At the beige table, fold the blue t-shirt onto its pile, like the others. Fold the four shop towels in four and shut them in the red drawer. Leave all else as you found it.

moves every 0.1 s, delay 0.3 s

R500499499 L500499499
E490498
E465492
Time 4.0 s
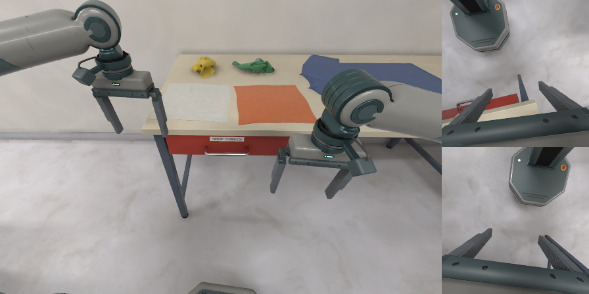C544 R554605312500600500401500511128e636558305 L445589351500600500401500511128e370535314 E507545

E431484
E399476
E380472
E379472
E397476
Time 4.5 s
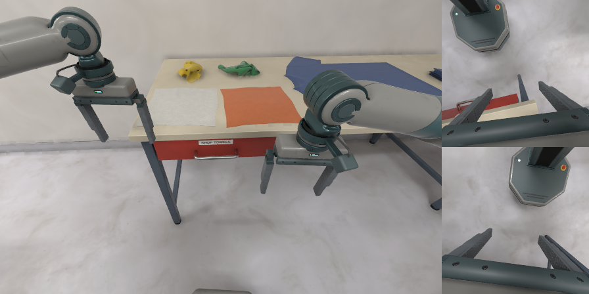C543 R544606317500600500400500500128e626559319 L432590344500600500400500499128e362536298 E500543

E431484
hold
hold
hold
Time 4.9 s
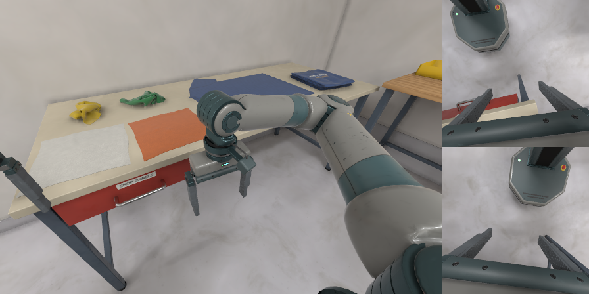C536 R498608325500600500412500453128e569561365 L386592295500600500412500453128e345538222 E472537

hold
hold
hold
hold
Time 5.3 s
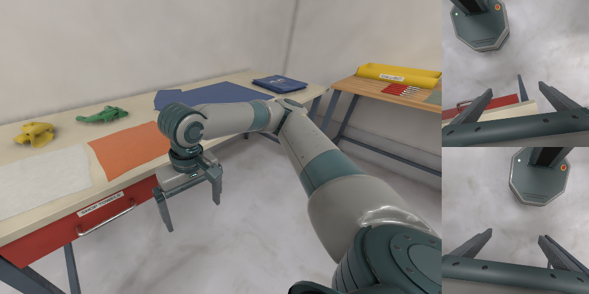C534 R485609323500600500419500442128e551562372 L378593280500600500419500442128e347539202 E465535

R501498500 L501497500
R501494500e501495500 L501493500e500494502
R501487500e501489500 L501487500e500488502
R501480499e500482500 L501480499e500481501
R501474499e500477500 L501474499e500476502
R501469499e500471500 L501468499e500472502
R501463499e499466500 L501462499e500468502
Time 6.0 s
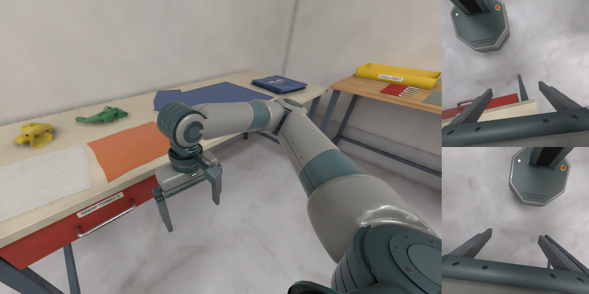C534 R485609323500600500419500442128e551562372 L378593280500600500419500442128e347539202 E465535

R501462499e499465500 L501462500e500467502
R501463499e499466500 L501463500e500466502
R501466500e500468500 L501466500e500467502
R501468500e500469500 L501467499e500468502
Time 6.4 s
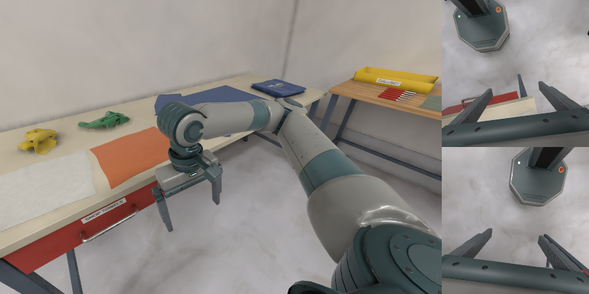C534 R485608323500600500419500442128e551561372 L378592280500600500419500442128e347539202 E465535

R501468500e500470500 L501468499e500469501
R501470499e500471500 L501470499e500471501
R501471499e500473500 L501471499e500472502
R501469499e500471500 L501469500e500471502
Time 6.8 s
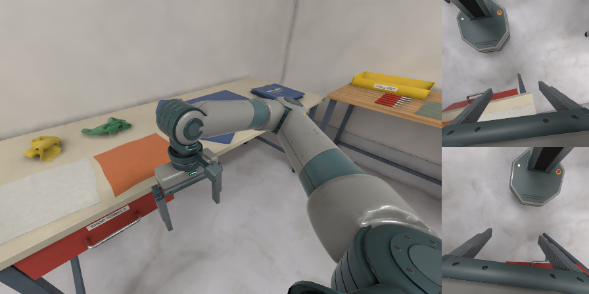C534 R485607323500600500419500442128e551561372 L378591280500600500419500442128e348538202 E465535

R501469499e500471500 L501469500e500471502
R501470499e500472500 L501470500e500472502
R501471499e500473500 L501471499e500472502
R500471500e500473500 L501471499e500472502
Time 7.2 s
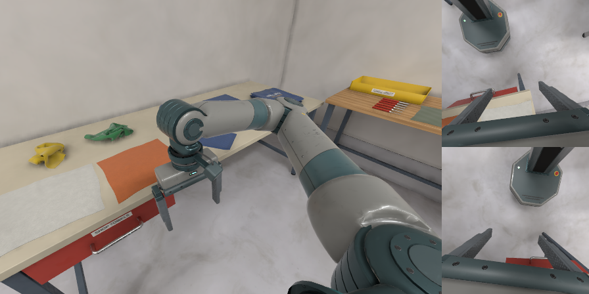C534 R486608323500600500419500442128e551561372 L378591279500600500419500442128e348538202 E465535

R500470500e500472500 L501469499e500471502
R501469500e500471500 L501469499e500470502
R501468499e500470500 L501468499e500469502
R501468499e500469500 L501468499e500469502
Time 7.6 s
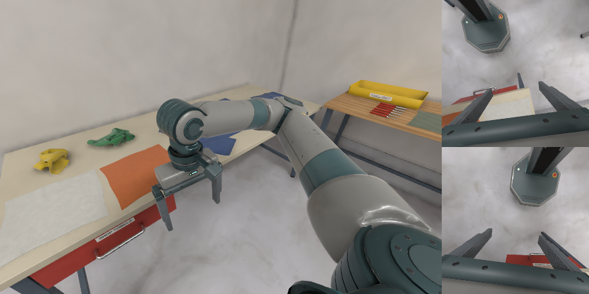C534 R486607323500600500419500442128e551561372 L378591280500600500419500442128e348538202 E465535

R501468499e500470500 L501468500e500469502
R501471499e500472500 L501470500e500471502
R501475499e501476500 L501475500e500474502
R501482499e501481500 L501481499e500479501
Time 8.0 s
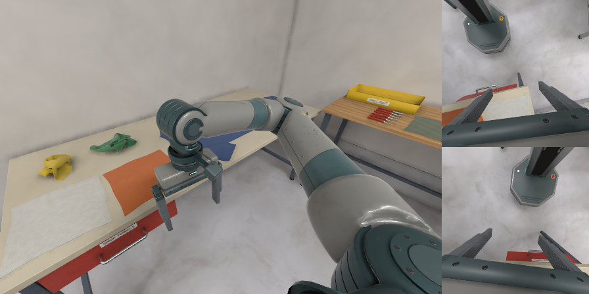C534 R485607323500600500419500442128e551560372 L378591279500600500419500442128e348537202 E465535

L501488499
R501494500
hold
hold
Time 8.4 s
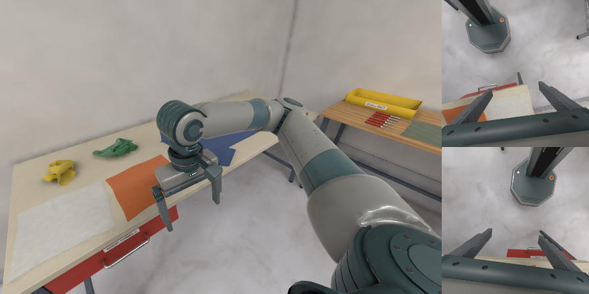C534 R485608323500600500419500442128e551561372 L378592280500600500419500442128e348539202 E465535

hold
hold
hold
B501498500
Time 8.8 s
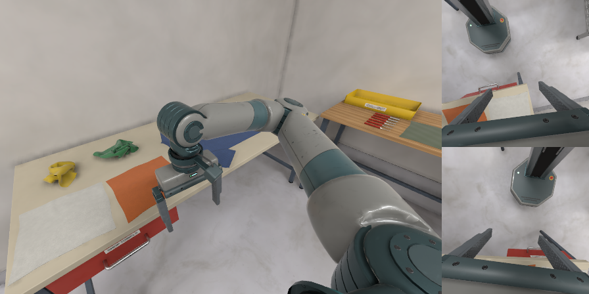C534 R486609323500600500419500442128e551561372 L378592279500600500419500442128e348538201 E465535

R501499499 B503495500
B506490501
B509485501
B512480501
B515475502
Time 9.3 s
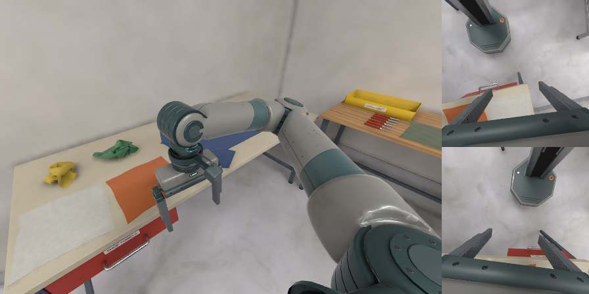C534 R486608323500600500419500442128e551561372 L378592280500600500419500442128e348538202 E465535

B518471502
B520467502
B522463502
B524459503
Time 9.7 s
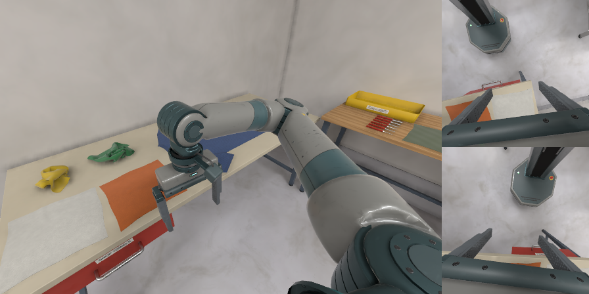C534 R486609323500600500419500442128e551561371 L378592280500600500419500442128e347538201 E465535

B527456503
B529452504
B531449504
B533446504
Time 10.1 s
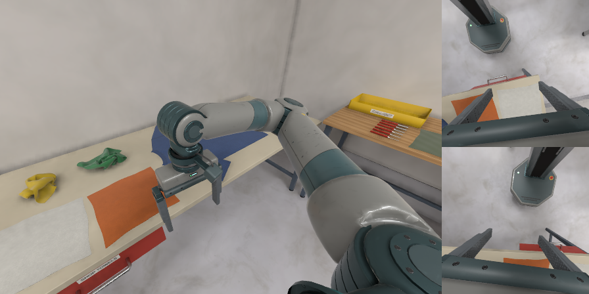C534 R486608323500600500419500442128e551561370 L378592280500600500419500442128e347538200 E465535

B534443503
B536440504
B537438504
B538437504
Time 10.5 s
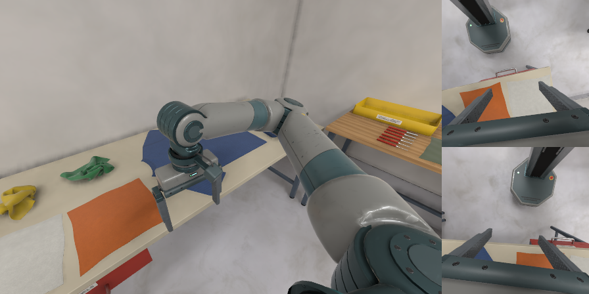C534 R486608323500600500419500442128e550561369 L378592280500600500419500442128e346538199 E465535

B539436504
B540435505
B540434505
B540433505
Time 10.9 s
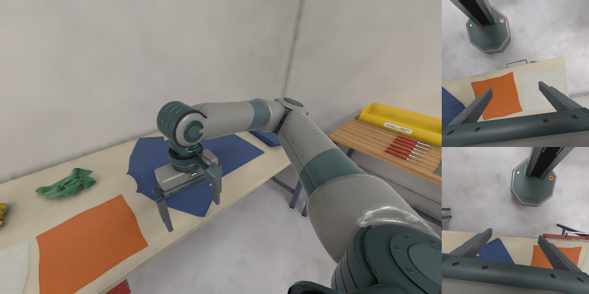C534 R485608323500600500419500442128e550561369 L378592280500600500419500442128e346538198 E465535

B540433504
B540434504
B540435504
B539436505
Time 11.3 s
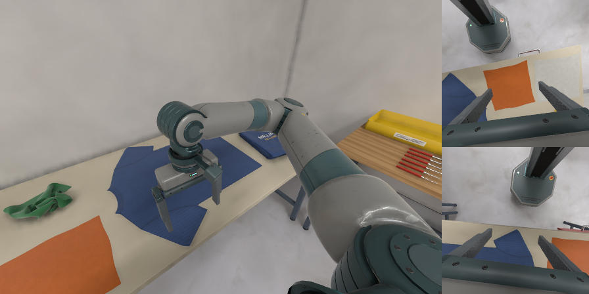C534 R486608323500600500419500442128e550561368 L378592280500600500419500442128e346538198 E465535

B538437505
B537438504
B536440504
B534443504
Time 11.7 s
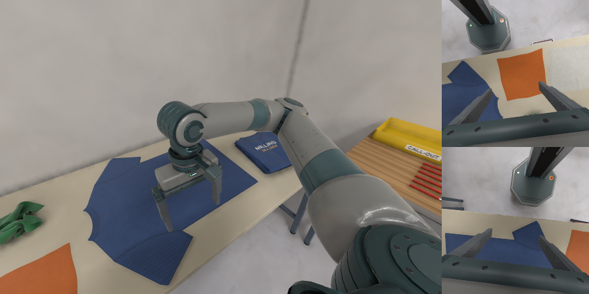C534 R486609323500600500419500442128e550561368 L378592279500600500419500442128e346538198 E465535

B533446504
B531449503
B529452503
B527455503
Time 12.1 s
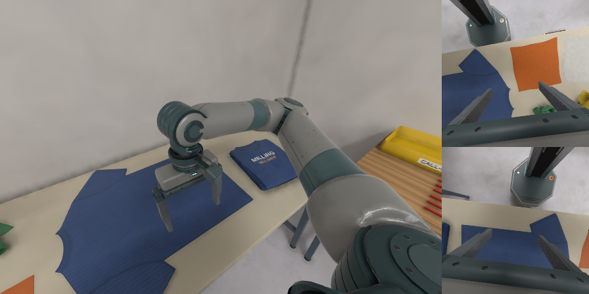C535 R485609323500600500419500442128e550561369 L378592279500600500419500442128e346538198 E465535

B525458503
B523462503
B520467502
B518471502
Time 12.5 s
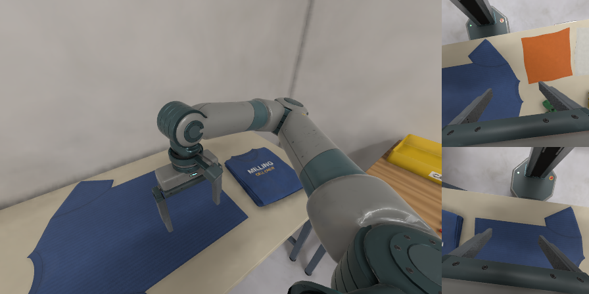C534 R486608323500600500419500442128e550561369 L378592279500600500419500442128e346538199 E465535

B515475502
B512480502
B509485501
B506489500
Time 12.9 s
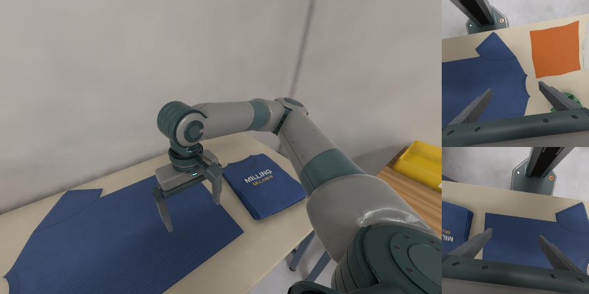C535 R486608323500600500419500442128e551561370 L378592279500600500419500442128e347538200 E465535

B504494500
hold
hold
hold
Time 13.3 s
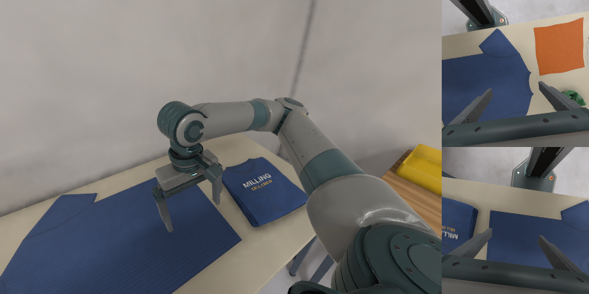C535 R486608323500600500419500442128e551561371 L378592279500600500419500442128e347538201 E465535

hold
hold
E502501
E517509
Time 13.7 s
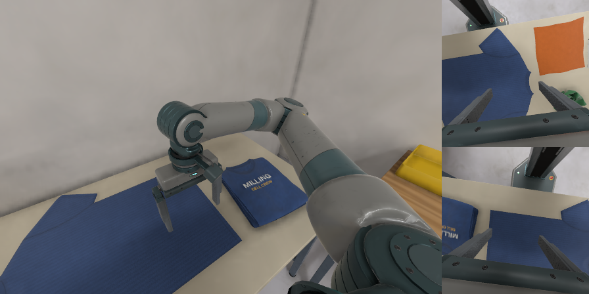C534 R486608323500600500419500442128e551561372 L378592279500600500419500442128e348538202 E465535

E545526
E578545
E603559
E611563
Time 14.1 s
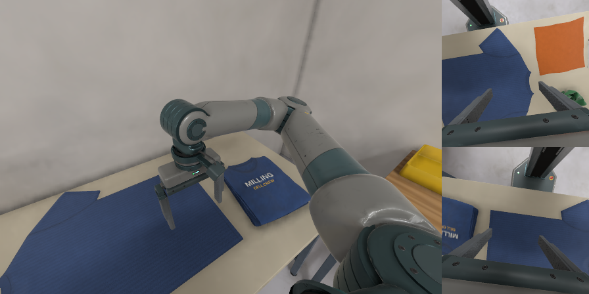C535 R489608324500600500417500445128e556561371 L380592283500600500417500444128e347538206 E467536

E598556
E567538
hold
hold
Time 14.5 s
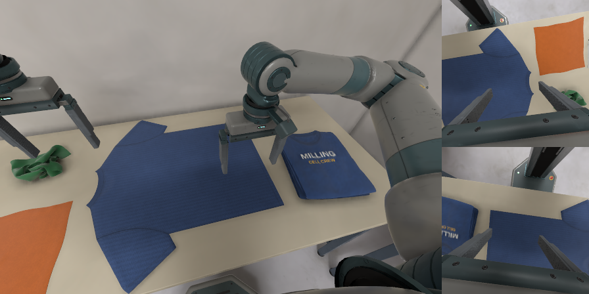C549 R528603324500600500402500482128e608556341 L413587330500600500402500482128e352533273 E490549

hold
hold
hold
hold
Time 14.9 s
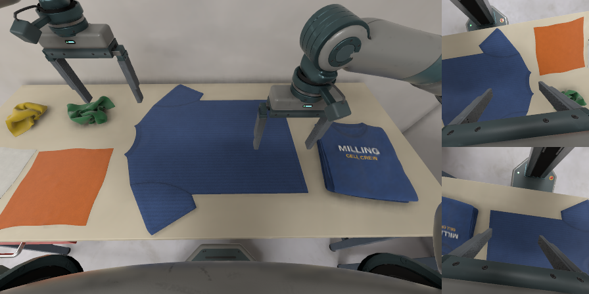C554 R544601320500600500400500499128e626554322 L431585346500600500400500499128e361531300 E500555

hold
R500495499e500497500 L500495499e501497502
R500488499e500490500 L500488499e501489502
R500478499e500480500 L500478499e501479501
R501470498e500473500 L501470498e502473501
R501468498e500471500 L501467498e502472502
R501467499e500471500 L501467498e502472502
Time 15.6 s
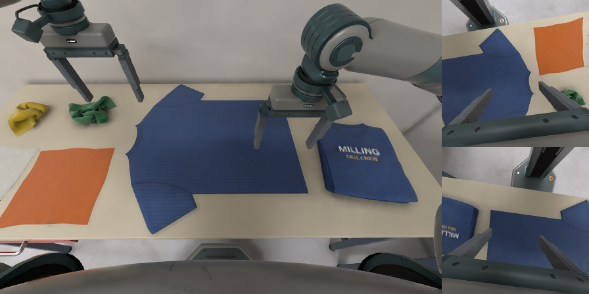C555 R544601319500600500400500500128e626555322 L432585346500600500400500499128e361532300 E500555

R500472499e500474500 L501471499e501473502
R500480499e500480500 L501480499e501478502
hold
L500495499
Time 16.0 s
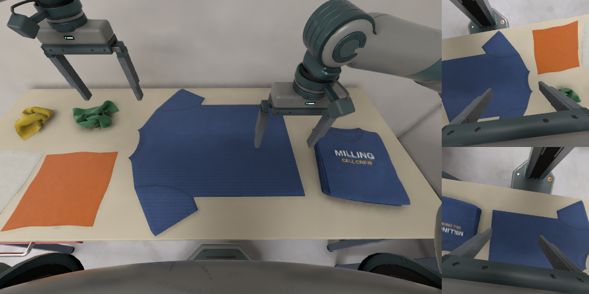C554 R544599319500600500400500500128e626554322 L432583346500600500400500499128e362531300 E500555

hold
hold
hold
R501499499 L501499498
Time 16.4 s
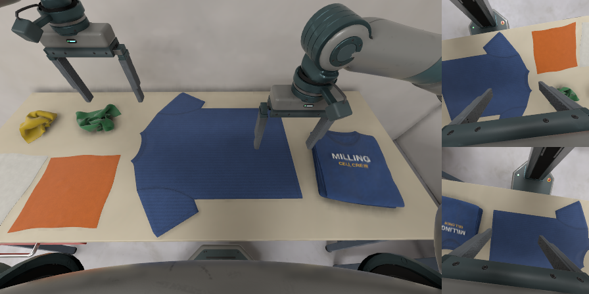C554 R544601319500600500400500500128e626554322 L432585346500600500400500499128e362531300 E500555

R503502498e504499497 L502504496499499500500
R507507498500500500491e510498493 L504511494498498500491
R512514497e516497488 L506522490496496500500
R517521496500500500490e522498483 L509532486495494499492
R522528495e525506479 L511543480494492499500
R526534495501500500491e528513475 L513550476493490499491
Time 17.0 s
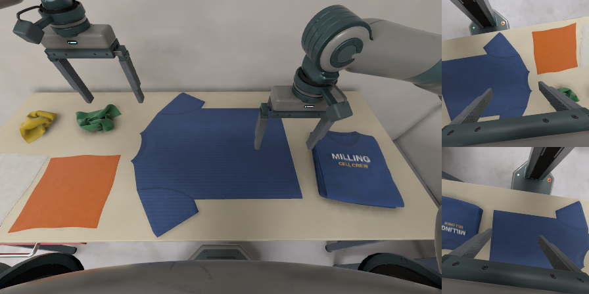C554 R545602319500600500400500500121e627553321 L432586345500600499400500499119e362531300 E500555

R527538494 L515554472493489499500
R527539494500500500491 L516556470492489499491
R526539494500500500500 L516555468493489499500
R525539494500500500492 L516555466493489498492
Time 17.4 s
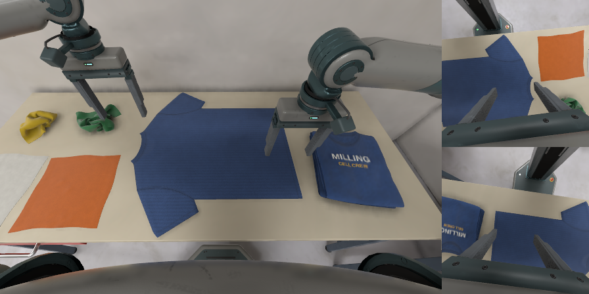C554 R551610319500600500400500500102e634554315 L435598341501600493400501491102e361536301 E500555

R523539494 L516553465495489499500
R521539494501500500491 L516552463495489499491
R519539494 L516551462496490499500e502527502
R518539495501500500493 L517550462497490499492e502526502
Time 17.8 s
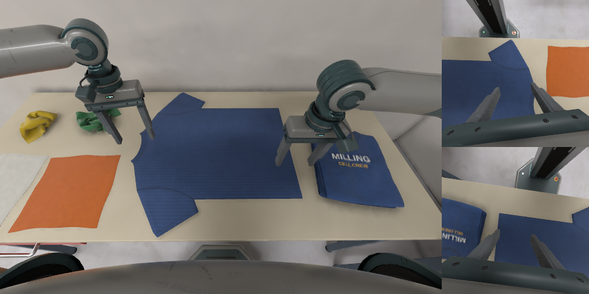C554 R558622317500600500400500500085e642561307 L439615332503599486402500480085e362545303 E500555

R517539495 L517548461498490499500
R516538495500500500494 L517547460499490499495
R515537494 L517545456500489499500
R513536493500500500495 L518543453500489499495
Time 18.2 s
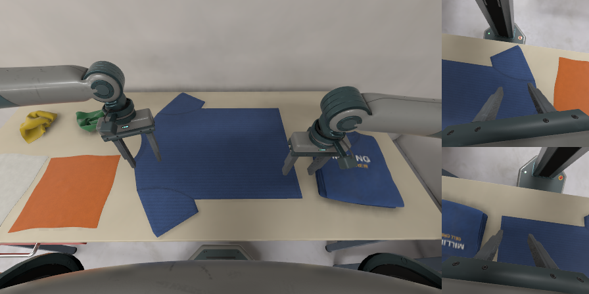C554 R565634316500600500400500500069e648568299 L444631321506598481405500469068e362553304 E500555

R513535493 L518540449500489500500
R511535494501500500495 L519539448501489500494
R510537495 L518540450501491500500
R507540496 L517541454501493500500
